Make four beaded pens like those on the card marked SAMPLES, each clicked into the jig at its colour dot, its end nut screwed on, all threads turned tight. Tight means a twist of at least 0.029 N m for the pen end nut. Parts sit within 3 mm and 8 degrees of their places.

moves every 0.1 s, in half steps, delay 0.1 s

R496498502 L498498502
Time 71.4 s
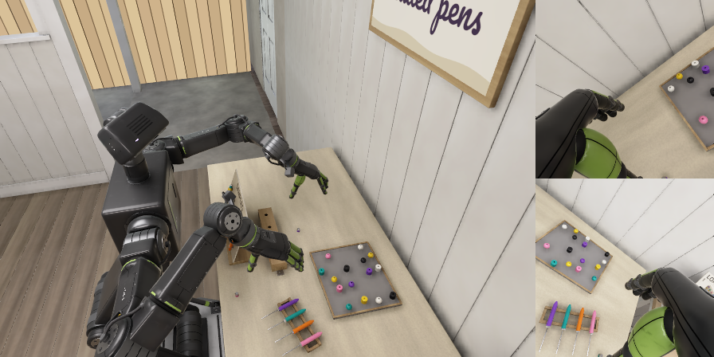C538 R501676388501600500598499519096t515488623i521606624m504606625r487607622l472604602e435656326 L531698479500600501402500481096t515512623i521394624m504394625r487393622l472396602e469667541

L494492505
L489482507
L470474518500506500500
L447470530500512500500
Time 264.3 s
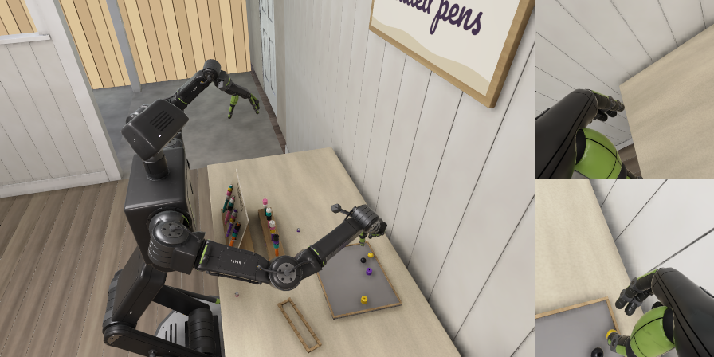C538 R583735458500600501559499581030t515524625i524569626m506569625r490540566l479539559e507699398 L472671579500600500405500470096t515512623i521394624m504394625r487393622l472396602e392671589

R521540488500506498500
R507528493
R500512498
hold
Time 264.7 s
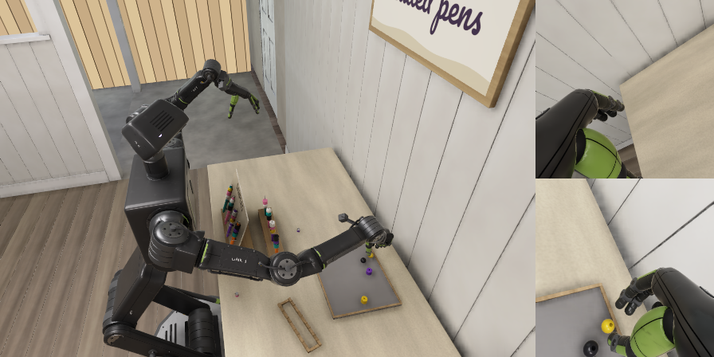C538 R588743456501600501562499578030t515524625i524569626m506569625r490540566l479539559e507700401 L472671579500600500405500470096t515512623i521394624m504394625r487393622l472396602e392671589

hold
hold
R498506496500502500500
R496514496500504500500
R496522496
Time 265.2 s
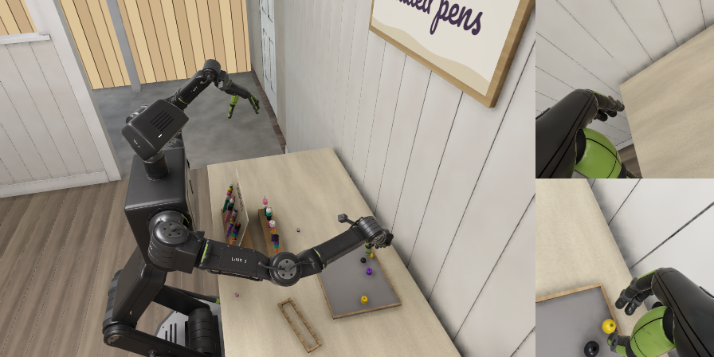C538 R588744456501600501563499578030t515524625i524569626m506569625r490540566l479539559e507700401 L472671579500600500405500470096t515512623i521394624m504394625r487393622l472396602e392671589

R498526498
R498524498
R498518498
hold
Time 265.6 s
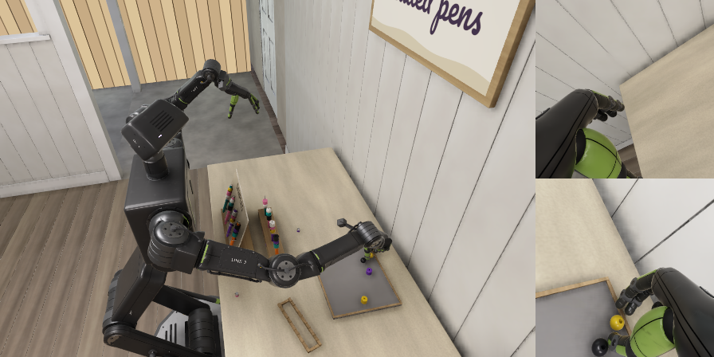C538 R587749456501600501564499577030t515524625i524569626m506569625r490540566l479539559e506702402 L472671579500600500405500470096t515512623i521394624m504394625r487393622l472396602e392671589

hold
hold
hold
Rt500506500i500495500m500496500
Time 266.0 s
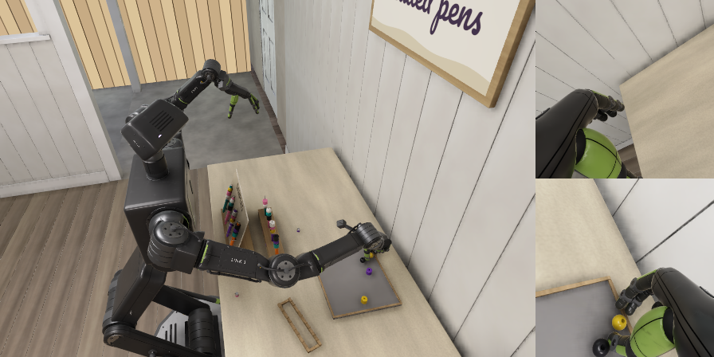C538 R587750456501600501563499577030t515524625i524569625m506569625r490540566l479539559e506703402 L471671579500600500405500470096t515512623i521394624m504394625r487393622l472396602e392671589

hold
Rt500506500i500495500
R498502496t500505500i500495500m500496501
Rt500505500i500495500m500496501
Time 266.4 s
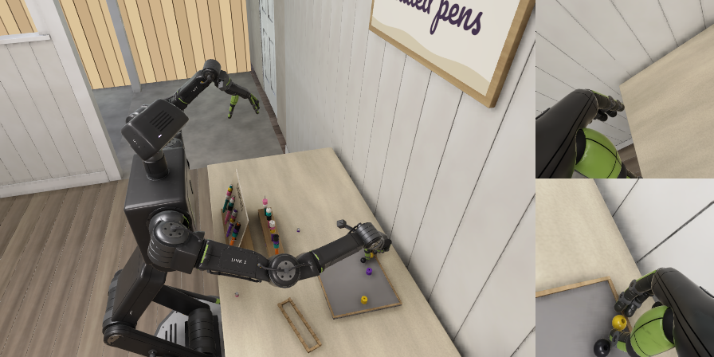C538 R587750456501600501563499577020t515530625i524564625m506566625r490540566l479539559e506703402 L472672579500600500405500470096t515512623i521394624m504394625r487393622l472396602e392671589

Rt500505500i500494500m500496501
Rt500505500i500494500m500495500
Rt500502499i500499499m500499499
Rt500506498i499498499m500497499r500500499
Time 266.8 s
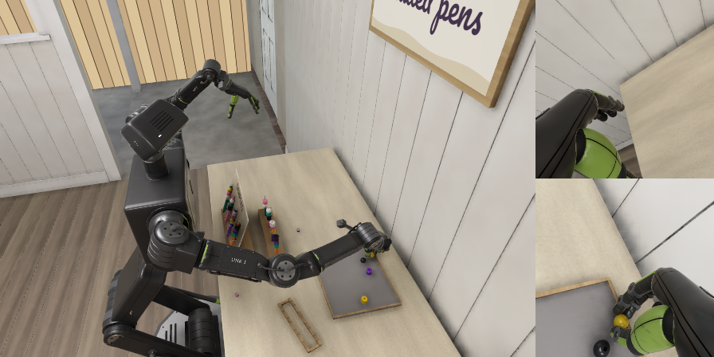C538 R587750457502600501563498577013t515533625i524559626m506563626r490540566l479539559e506703402 L471671579500600500405500470096t515512623i521394624m504394625r487393622l472396602e392671589

Rt501511496i499497498m500496498r500500497l501500497
R497500494t500510497
R497492494r500500497
R498478496i499497499r500500497l501500497
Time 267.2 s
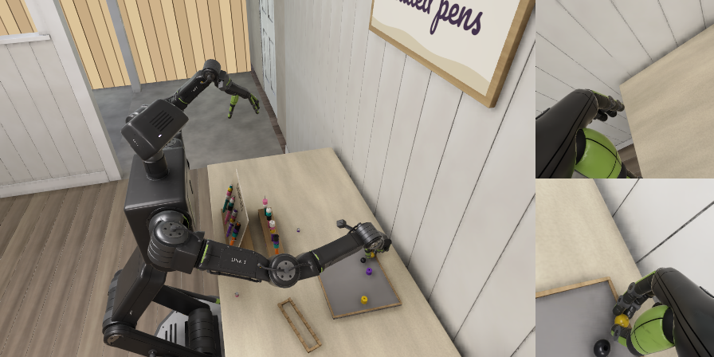C538 R587750457501600501563498577010t516535624i524558625m506563625r490540564l479539557e506703402 L472671579500600500405500470096t515512623i521394624m504394625r487393622l472396602e392671589

R494460501m500495498
R483452508500498500500t500505499i499499500m500496499r500500497
R458452519500492500500r500501497l500501498
R437454531500486500500r500501498l500501499
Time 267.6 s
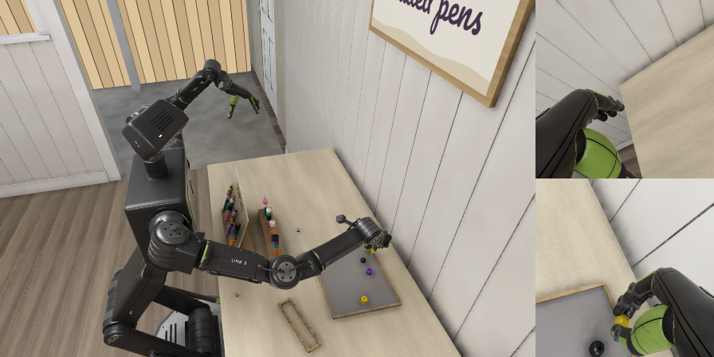C538 R586743457501600500563499578011t515535624i524558625m507563625r490540561l479539554e506701400 L472671579500600500405500470096t515512623i521394624m504394625r487393622l472396602e392671589

R422458539500478500500t501506498i500498499
R416460544500470502500t501507498i500497499m499495498r500501499l500501499
R412464544500468502500t501508497e493512495
R411466546500468502500i499497499r500501498
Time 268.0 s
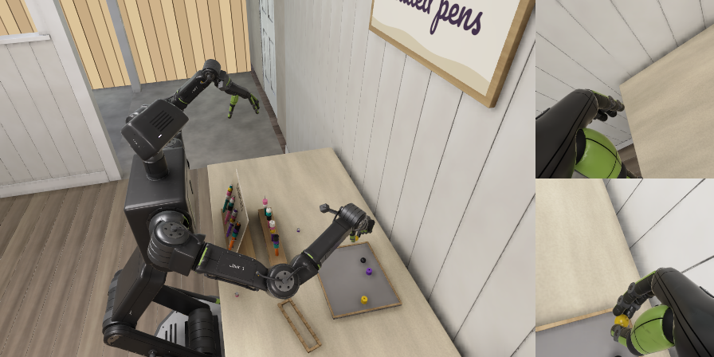C538 R570734465502600500550499586011t516535624i524558625m506563626r490541559l479540553e505703394 L471671579500600500405500470096t515512623i521394624m504394625r487393622l472396602e392671589

R409468549502468502500m500495498l500501499
R409468547502466502500t499508498r500501498
R411468546500466502500m500494498
R409468549500468502500
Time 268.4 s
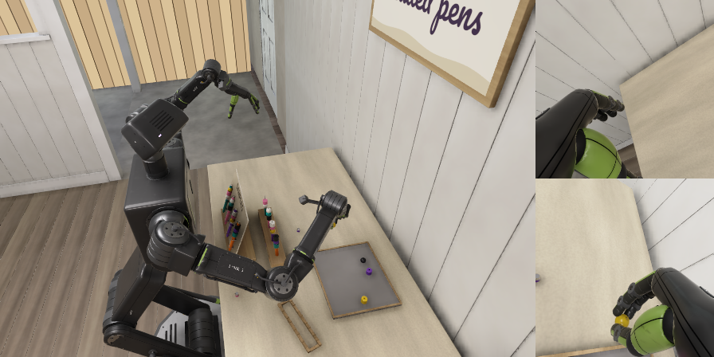C538 R551728475502600501528499596010t516535624i524557625m506563625r490542557l478542552e504706394 L472672579500600500405500470096t515512623i521394624m504394625r487393622l472396602e392671589

R409470547500468502500
R411472546500468500500
R411470546500468500500
R411470546500468502500
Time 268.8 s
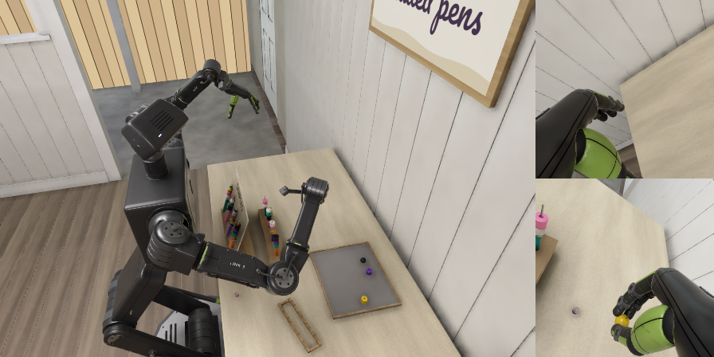C538 R531722486501600500504500600010t515535624i524557625m506563625r490542556l478542551e505705399 L472671579500600500405500470096t515512623i521394624m504394625r487393622l472396602e392671589

R410470544500468502500
R411472546500468500500
R411474546500470500500
R412476544500472502500
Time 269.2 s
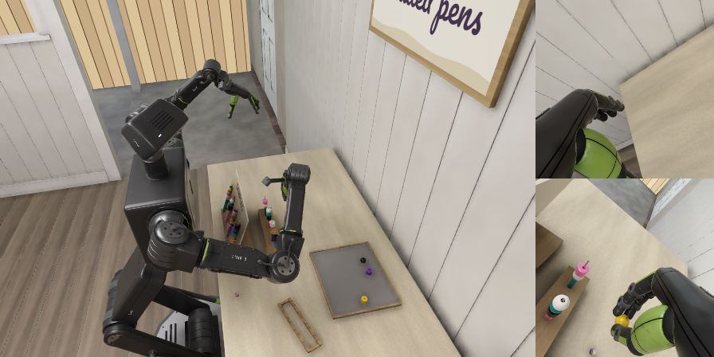C538 R512716496501600500480500598010t515535624i524557625m506563625r490542556l478542551e505704408 L472671579500600500405500470096t515512623i521394624m504394625r487393622l472396602e392671589

R422480537500478502500
R437484531502486500500
R456492521
R473498511
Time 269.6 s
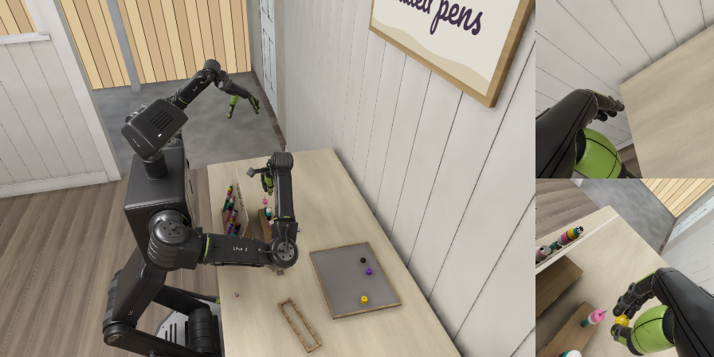C538 R496712505501600500465500593010t515535624i524557625m506563625r490542556l478542551e505702418 L472672579500600500405500470096t515512623i521394624m504394625r487393622l472396602e392671589

R488500503500500502500
R496498498
hold
hold
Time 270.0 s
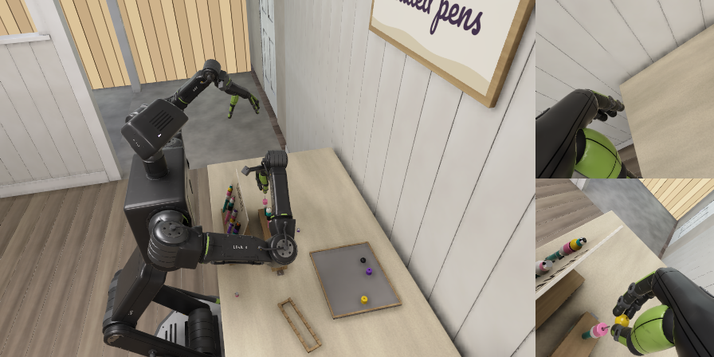C538 R492712506501600500464500593010t515535624i524557625m506563625r490542556l478542551e504702420 L472671579500600500405500470096t515512623i521394624m504394625r487393622l472396602e392671589

R498494496504500500500
R497492494508500499500
R497496492510500497500
R497504492512500497500
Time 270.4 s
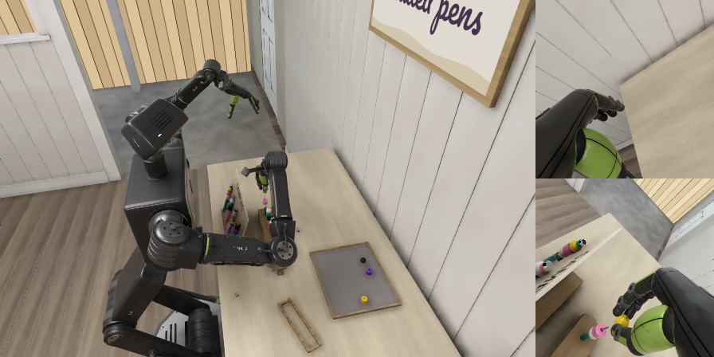C538 R492712506501600504464497593010t515535624i524557625m506563625r490542556l478542551e504703418 L472671579500600500405500470096t515512623i521394624m504394625r487393622l472396602e392671589

R497508494512500497500
R497506494508500499500
R498502496504500500500
R500500498
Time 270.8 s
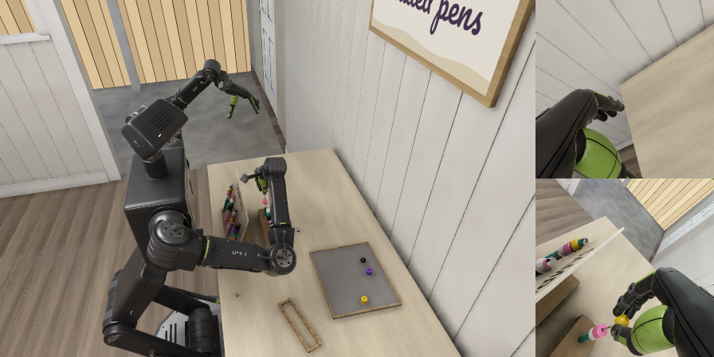C538 R492713505502599511464491593010t515535624i524557625m506563625r490542556l478542551e504707415 L472671579500600500405500470096t515512623i521394624m504394625r487393622l472396602e392671589

hold
Rt498508498i500498500r499501499l500500499
R498500496
R498510496
R500522496
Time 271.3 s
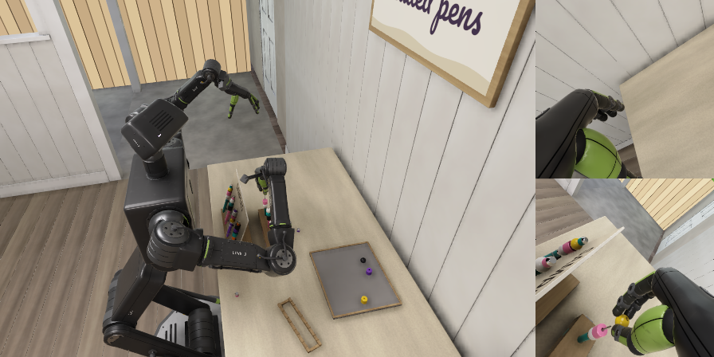C538 R492714506503599511464491593010t514535625i524557625m506563625r490543556l478542551e503707414 L472672579500600500405500470096t515512623i521394624m504394625r487393622l472396602e392671589

R498524496
R498516498
R498506498
Rt501508497i499499499m500493497
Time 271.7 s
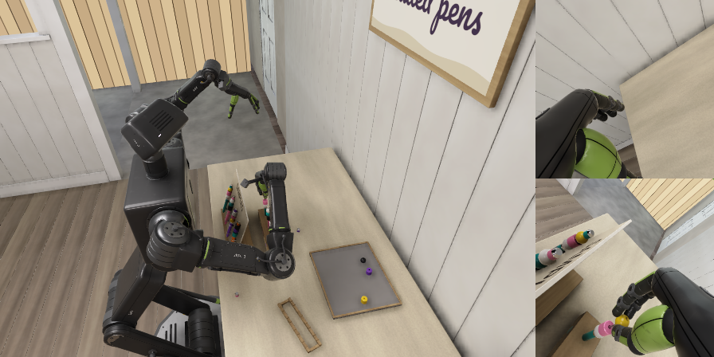C538 R492718505503599511464491593010t514535625i524557625m506563626r489543556l478542551e502710413 L472671579500600500405500470096t515512623i521394624m504394625r487393622l472396602e392671589

hold
hold
R498506498496500500500
R498516498490500501500
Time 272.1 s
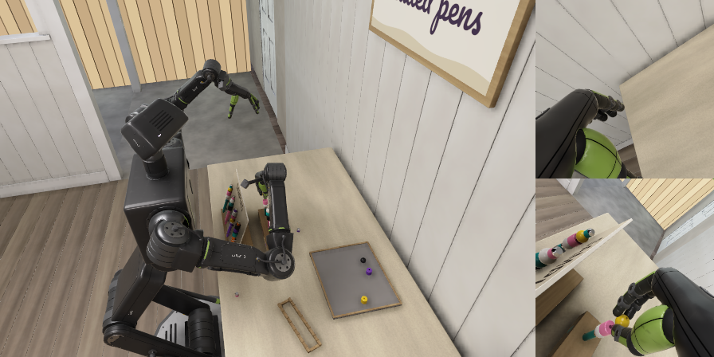C538 R492718505503599511464491593010t515535624i523557625m506562625r489543556l478542551e502710413 L472671579500600500405500470096t515512623i521394624m504394625r487393622l472396602e392671589

R498520500486500504500i500499500m500495498
R500520500486500504500
R500510500492500501500
Rt498505498i500498499m500495498
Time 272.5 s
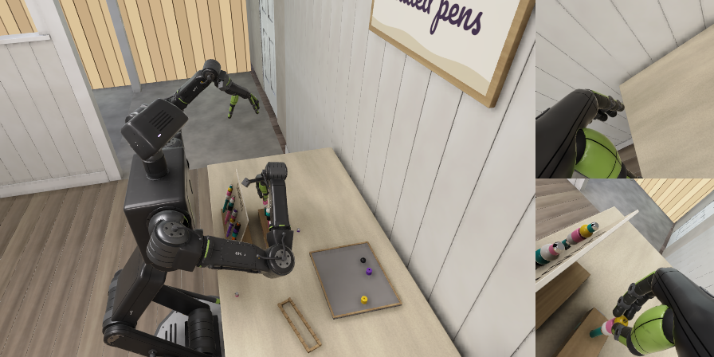C538 R492722506501600503464498593007t516537624i523556625m506562625r489543556l478542550e502709416 L472671579500600500405500470096t515512623i521394624m504394625r487393622l472396602e392671589

R498504496498500500500
hold
hold
Rt499504499m500497499
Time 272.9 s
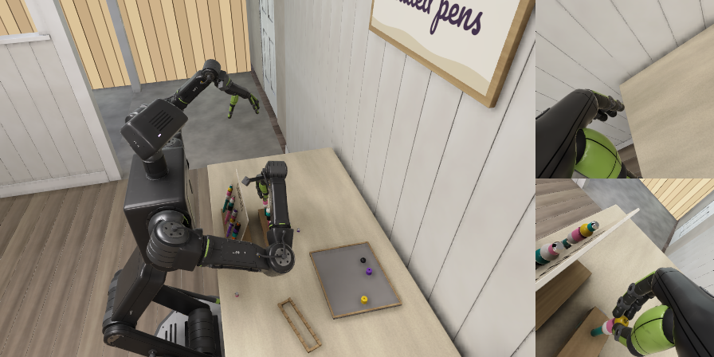C538 R492722506501600501464499593007t515537623i523555624m506562624r489543556l478542550e502708416 L472671579500600500405500470096t515512623i521394624m504394625r487393622l472396602e392671589

Rt500502500m500499500
Rt500499500i500501500m500501500
R500502496t500497500i500504500m500503500
Rt500495500i500506500m500505500
Rt500490500i500511501m500509500r500498504l501498504
R498496498t500493501i500507501m500506501r500499504l500499503
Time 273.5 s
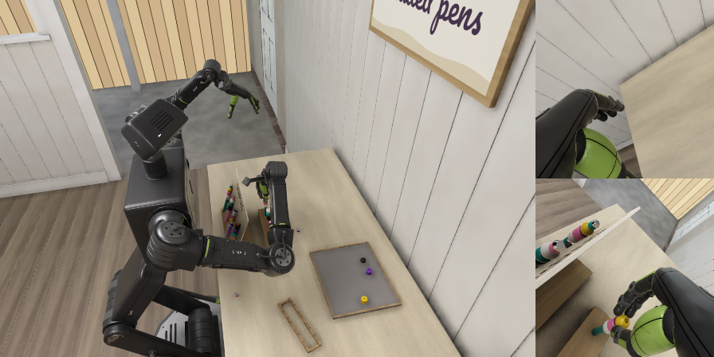C538 R492723505501600501464500593015t515533624i523559624m506566624r489543556l478542551e502708416 L472672579500600500405500470096t515512623i521394624m504394625r487393622l472396602e392671589

R498486498i500505501m501500501r500498507l501498506
R498476498r500500504l500499503
R504462496r500500504l500500502
R517454490500498500500i500501500r500500502l500500502
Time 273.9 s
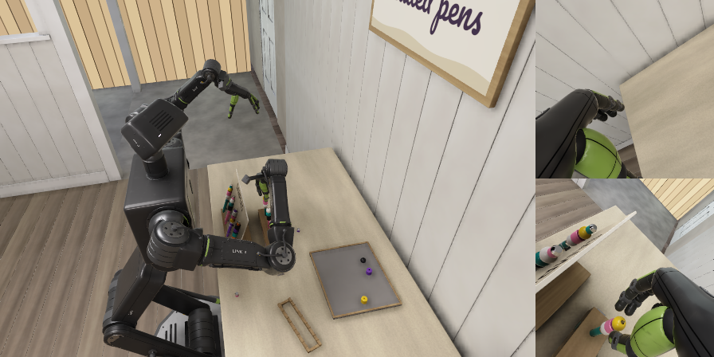C538 R492718505501600501464499593025t515527625i523566625m507567625r490541562l478539556e503706417 L472671579500600500405500470096t515512623i521394624m504394625r487393622l472396602e392671589

R544468479500492500500r500500502
R569490468500486500500r500500502
R584510460500484500500l501500502
R588526460500482500500r500499501
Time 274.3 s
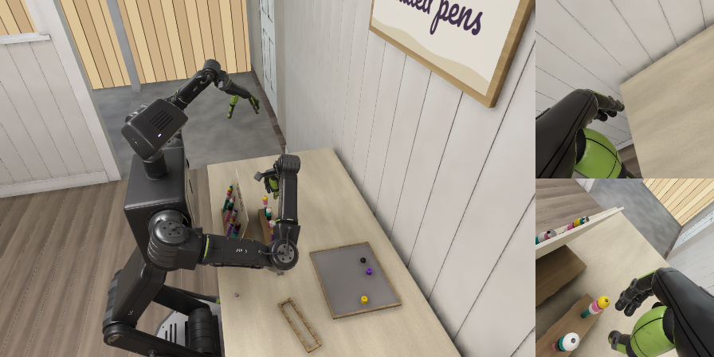C538 R503715501501600501457499590025t515527625i523567625m507567625r490541565l478539558e505702415 L472671579500600500405500470096t515512623i521394624m504394625r487393622l472396602e392671589

R578544463500480500500
R567560468500480500500r500499501
R552578476498480498500
R536590482498480498500
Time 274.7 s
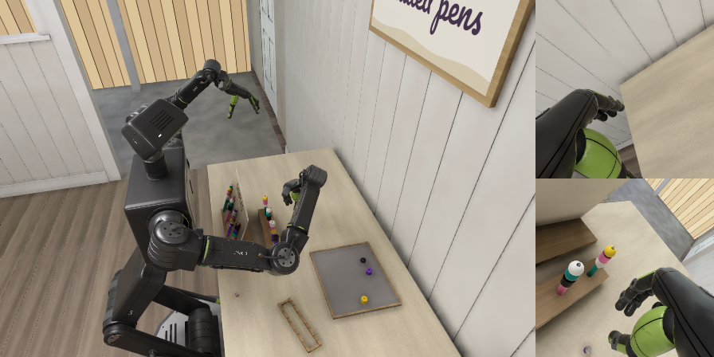C538 R520726494500600501445499583025t515527625i523567625m507567625r490540566l479539559e505703412 L472671579500600500405500470096t515512623i521394624m504394625r487393622l472396602e392671589

R521588488500482498500
R511576493500486500500
R504554496500492500500e487522514
R500532498
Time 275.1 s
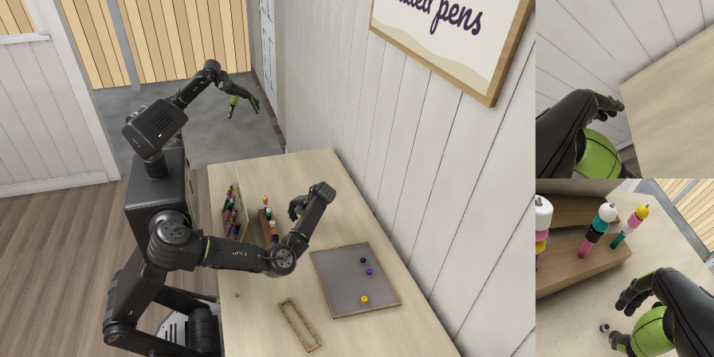C538 R525744492500600500435500576025t515527625i523567625m507567625r490540566l479539559e503707414 L472671579500600500405500470096t515512623i521394624m504394625r487393622l472396602e392671589

R498514498
hold
hold
hold
R498504496502500498500
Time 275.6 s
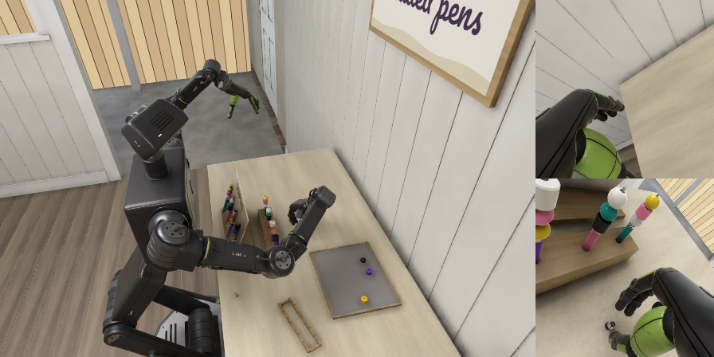C538 R525747492500600500435500576025t515527625i523567625m507567625r490540566l479539559e502710415 L472671579500600500405500470096t515512623i521394624m504394625r487393622l472396602e392671589

R498510496
R498518496
R498522498
R498520498
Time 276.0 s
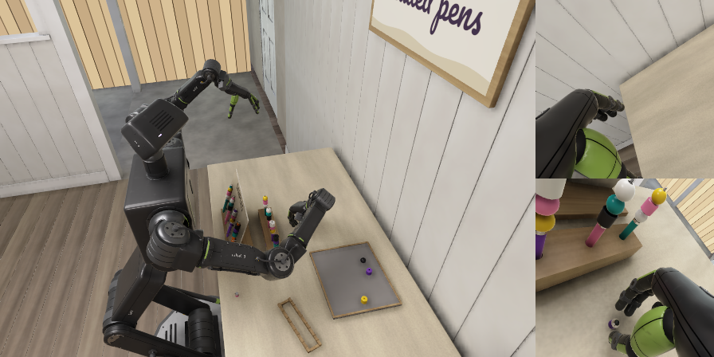C538 R525750492501600500435500576025t515527625i523567625m507567625r490540566l479539559e502711414 L472671579500600500405500470096t515512623i521394624m504394625r487393622l472396602e392671589

R500514498
hold
hold
hold
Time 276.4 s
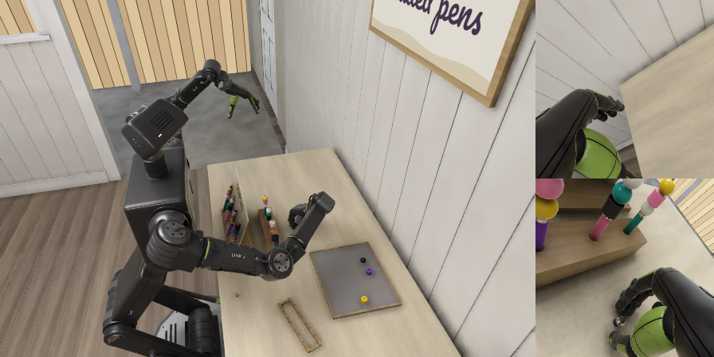C538 R525753492501600500435500576025t515527625i523567625m507567625r490540566l479539559e501712415 L472671579500600500405500470096t515512623i521394624m504394625r487393622l472396602e392671589

Rt500506500i500496500m500495500
hold
Rm500495500
Rt500505500i500496500m500495500
Rt500505500i500496500m500495500
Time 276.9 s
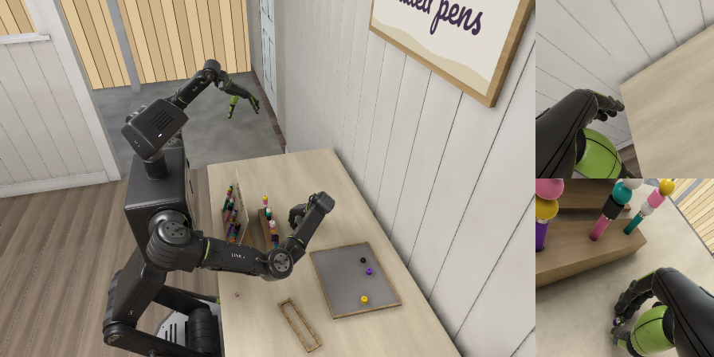C538 R525753492501600500435500576015t515532625i523563625m507562625r490540566l479539559e501712415 L472671579500600500405500470096t515512623i521394624m504394625r487393622l472396602e392671589

Rt500505500m500495500
Rt500505500i500496500m500495500
Ri500496500m500495500
Rt500502499i500501500m500499499
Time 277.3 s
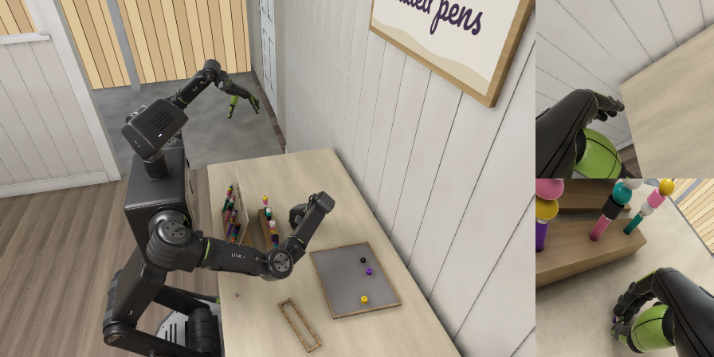C538 R525753492501600500435500576007t515536625i524559625m507557626r490540566l479539559e501712415 L472671579500600500405500470096t515512623i521394624m504394625r487393622l472396602e392671589

Rt500506497i500499499m499498498r500500499l500500499
Rt501510496i499497498m499497497r500500497l500500497
Rl501500497
R498494498t501507498i499495499m500497499r500500497
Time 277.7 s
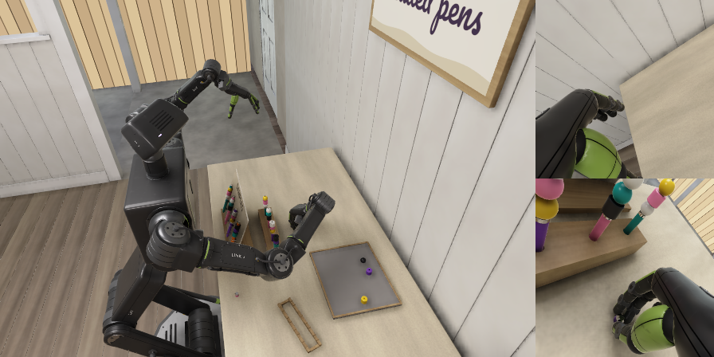C538 R525753492501600500435500576004t515539624i524560625m506555624r490540564l478540558e501712415 L472671579500600500405500470096t515512623i521394624m504394625r487393622l472396602e392671589

R498484498r500500497l501501498
R498466496502498500500t500506498l500500498
R498448496502496500500i499494498r500500497l500500498
R493430493500488500500r500501497l500500498
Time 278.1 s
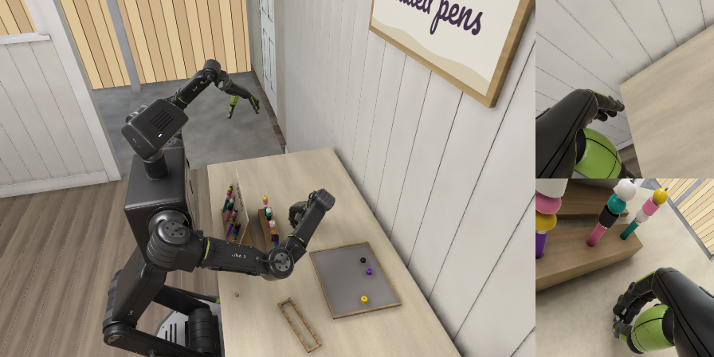C538 R524748492501600501434500575004t515539624i524560626m506555625r490540561l479540555e501711414 L472672579500600500405500470096t515512623i521394624m504394625r487393622l472396602e392671589

R482420486500476500500
R473418479500468500500t501507498r500501497l500501498e522450496
R464424470500466500500e526438479
R458430463500466500500e525432469
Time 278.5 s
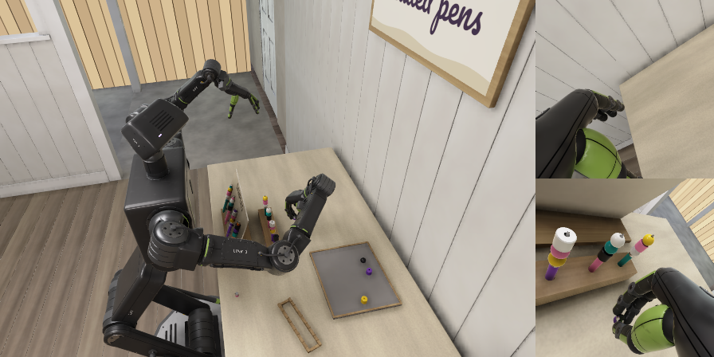C538 R520732489501600501421500562004t515538624i524559625m506555625r490541558l478541553e505703414 L472672579500600500405500470096t515512623i521394624m504394625r487393622l472396602e392671589

R451436457500466502500r500501499l500501498e520436465
R447442456500466502500e513454472
R444446454498466502500
R447452456498468502500r500501499
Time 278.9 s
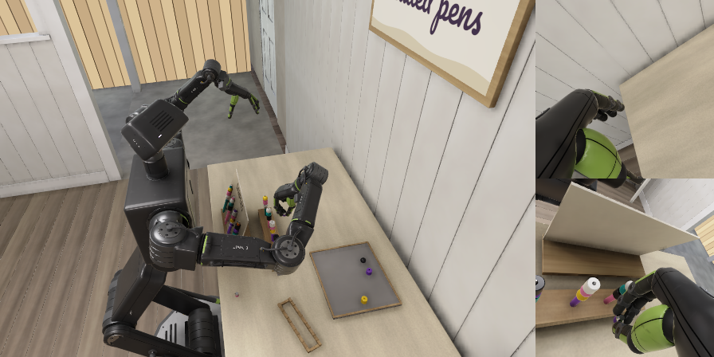C538 R510719480501600501408501540004t515539624i524559625m506555625r490542557l478542551e509691406 L472671579500600500405500470096t515512623i521394624m504394625r487393622l472396602e392671589

R451460461500474502500e504474479
R462472468500482502500e503472477
R473486477
R484496486500482500500
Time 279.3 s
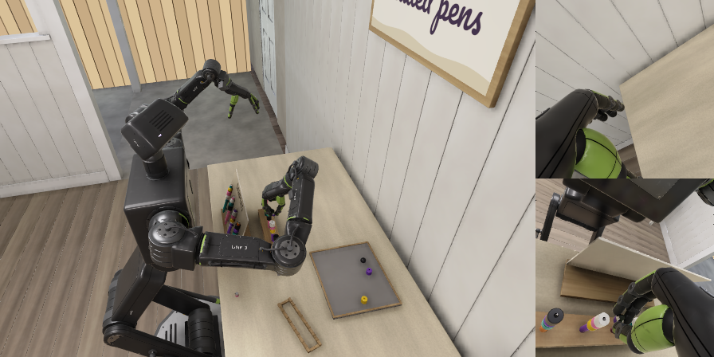C538 R501712473501600501403500524004t515539624i524559625m506555625r490542556l478542551e510685401 L472672579500600500405500470096t515512623i521394624m504394625r487393622l472396602e392671589

R493498495500456500500e506468532
R498498500500428500500e506438552
R498498500500408500500e501416566 Le498498500
R498496498500396500500m500499500e494404571
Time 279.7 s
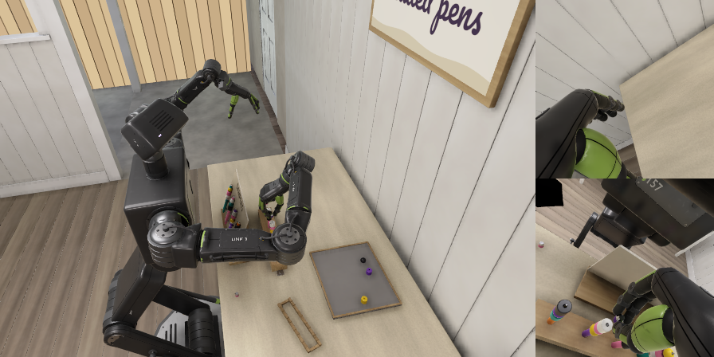C538 R500712472500600502401501484004t515539624i524559625m506555625r490542556l478542551e511679406 L472671579500600500405500470096t515512623i521394624m504394625r487393622l472396602e392671589

R500500496498392500500e484404570
R500494496500392500500e475402567
R498498496500392500500e466402558
R498498496500392500500e461410549
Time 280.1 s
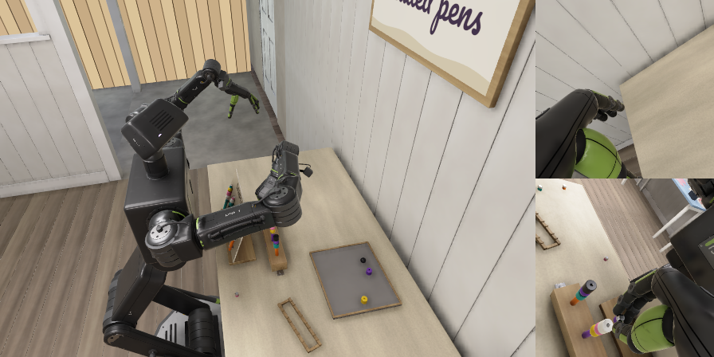C538 R500712472500600501443501418004t515539624i524559625m506555625r490542556l478542551e508658420 L472672579500600500405500470096t515512623i521394624m504394625r487393622l472396602e392671589

R500496498500394500500e471440529
R498498498500394500500
R498498498500392500500e480456500
R500498498502392500500e467432494
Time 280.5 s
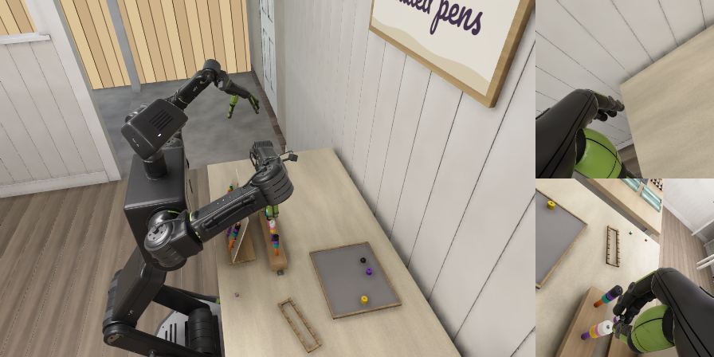C538 R499712472500600500519500402004t515539624i524559625m506555625r490542556l478542551e502645426 L471671579500600500405500470096t515512623i521394624m504394625r487393622l472396602e392671589

R498496498500394500500
R496496496500394500500e494472460
R498498496500394500500
R500498498500394500500e516506426
